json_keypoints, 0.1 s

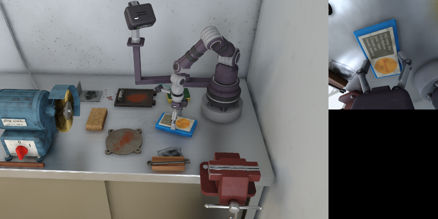R 115 -184 30, 1 0 -100, -95 31 0, 70. Camera 1020 -193 796, -78 -3 -62, -4 100 0
{"arm": {"points": [114.5, -184.5, 149.6, 157.7, -198.0, 29.8, 72.6, -170.3, 29.4]}}

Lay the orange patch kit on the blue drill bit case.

{"arm": {"points": [114.5, -184.4, 149.6, 164.9, -200.3, 29.8, 65.4, -167.9, 29.3]}}
